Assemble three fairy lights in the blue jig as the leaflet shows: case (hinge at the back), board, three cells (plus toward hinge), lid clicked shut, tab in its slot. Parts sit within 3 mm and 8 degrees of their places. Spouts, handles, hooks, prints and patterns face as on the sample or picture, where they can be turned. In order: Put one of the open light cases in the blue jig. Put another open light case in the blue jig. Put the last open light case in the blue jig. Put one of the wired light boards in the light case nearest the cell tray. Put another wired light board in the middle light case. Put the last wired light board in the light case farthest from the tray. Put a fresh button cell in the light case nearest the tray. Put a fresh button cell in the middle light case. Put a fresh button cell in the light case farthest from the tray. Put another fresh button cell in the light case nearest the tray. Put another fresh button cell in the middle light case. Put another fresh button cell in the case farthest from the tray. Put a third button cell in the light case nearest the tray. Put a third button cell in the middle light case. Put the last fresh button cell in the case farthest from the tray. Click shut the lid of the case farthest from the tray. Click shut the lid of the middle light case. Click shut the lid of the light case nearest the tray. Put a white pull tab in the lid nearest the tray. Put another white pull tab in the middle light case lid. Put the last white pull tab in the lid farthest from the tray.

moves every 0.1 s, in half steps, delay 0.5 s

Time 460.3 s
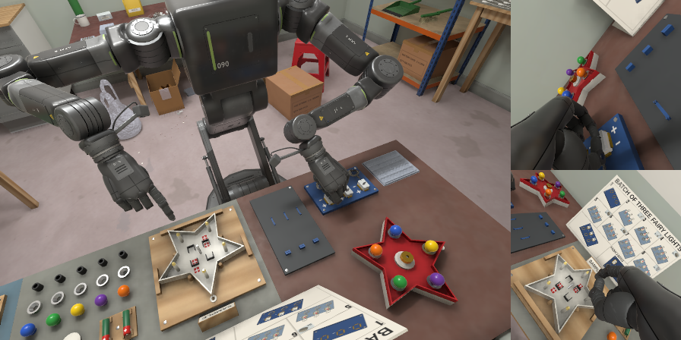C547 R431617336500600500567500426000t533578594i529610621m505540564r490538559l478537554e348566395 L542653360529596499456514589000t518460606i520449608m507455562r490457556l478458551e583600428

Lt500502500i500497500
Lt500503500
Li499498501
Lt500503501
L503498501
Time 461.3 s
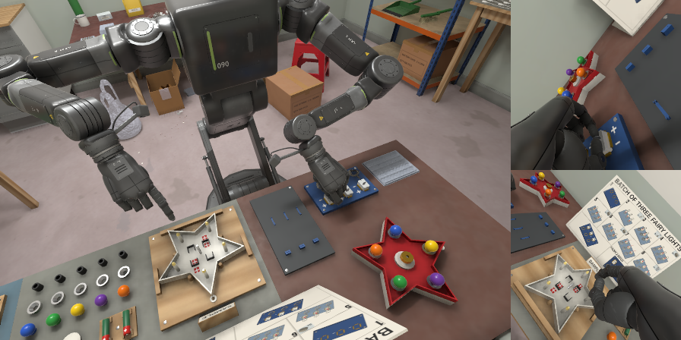C547 R431616335500600500567500426000t533578594i529610621m505540564r490538559l478537554e348566395 L542653360529596499456514589000t518463605i519446608m507455562r490457556l478458551e583600427

L514484508501500497500m499500506r500503504l501502504
L513488509t499500500m499500506r500501505l501502503
L509492506i499500500l501501503
Lm500500502r500499503
Lm500500502r500500502l500500502
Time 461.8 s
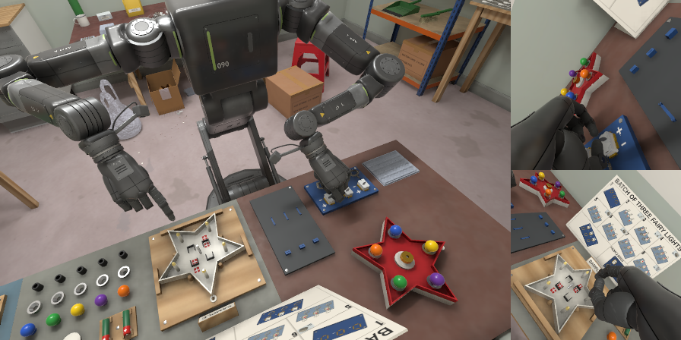C547 R431617335500600500567500426000t533578594i529610621m505540564r490538559l478537554e348566395 L543650360529596499456514589000t518464606i519443608m507456566r490459559l478460554e583599428

Lr500500502
Ll500500501
hold
hold
L501494502t500505500i499495500
L502488503t500511501i499489499
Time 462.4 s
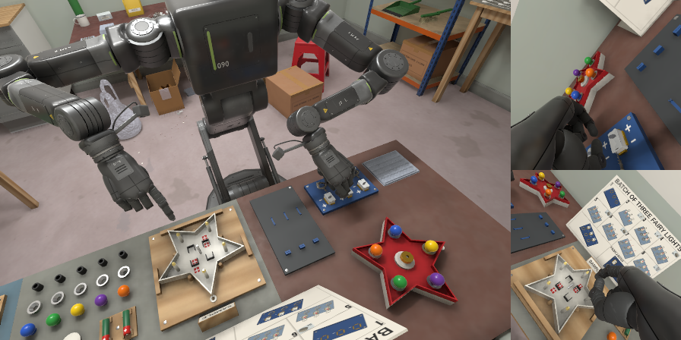C547 R431616335500600500567500426000t533578594i529610621m505540564r490538559l478537554e348566395 L545648361530595499456515589000t517463607i518443608m506456573r490460564l479461558e585597428

L506476510t499513499i498485499
L512464519t499511500
L522450536
L531444549t500503500
L534444557e538466542
L532450555e537466543
L526464541
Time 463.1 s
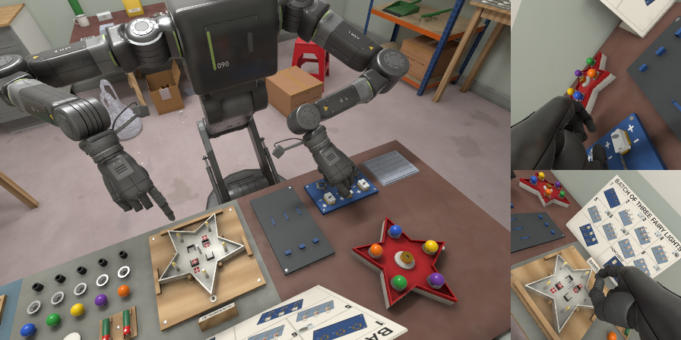C547 R431617335500600500567500426000t533578594i529610621m505540564r490538559l478537554e348566395 L546646362530595499456515589013t517472607i517433608m506456574r490460566l478461559e586596429

L516478525
L509488514
hold
hold
hold
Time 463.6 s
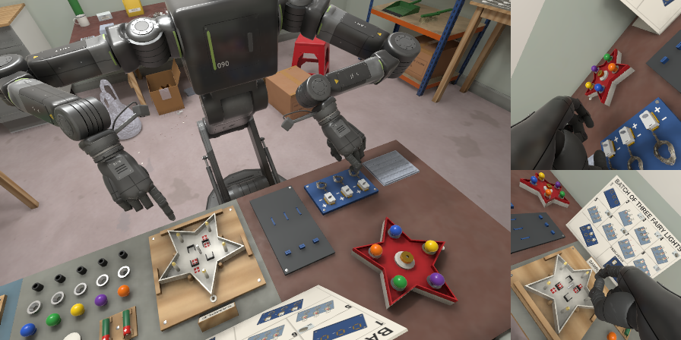C547 R431616336500600500567499426000t533578594i529610621m505540564r490538559l478537554e348566395 L553632374530595499456515589022t517478606i517427607m506456574r490460566l478461559e595588438

hold
hold
L502500499
hold
hold
L500500500
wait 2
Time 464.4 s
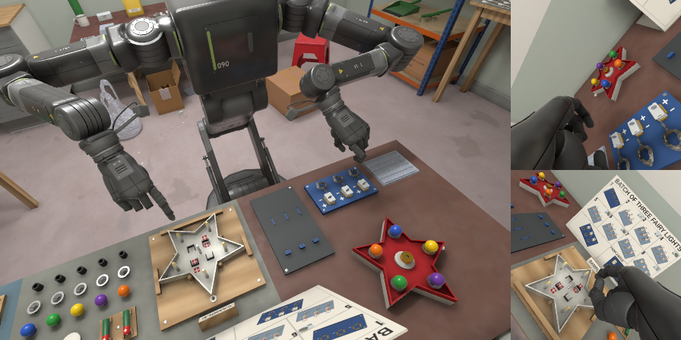C547 R431616335500600500567500426000t533578594i529610621m505540564r490538559l478537554e348566395 L555629378530595499456515589022t517478606i517427607m506456574r490460566l478461559e597587442

hold
hold
hold
hold
hold
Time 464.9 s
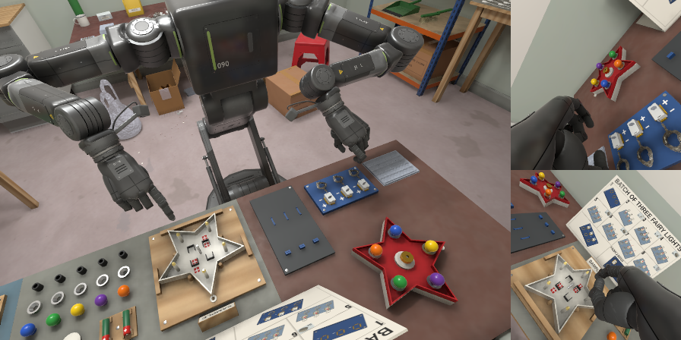C547 R431616335500600500567500426000t533578594i529610621m505540564r490538559l478537554e348566395 L555630377530595499456515589022t517478606i517427607m506456574r490460566l478461559e597587441

hold
hold
hold
hold
hold
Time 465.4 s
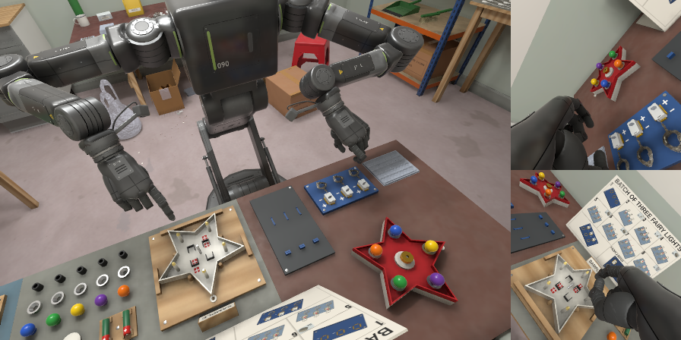C547 R431616335500600500567500426000t533578594i529610621m505540564r490538559l478537554e348566395 L555630377530595499456515589022t517478606i517427607m506456574r490460566l478461559e597587441

done
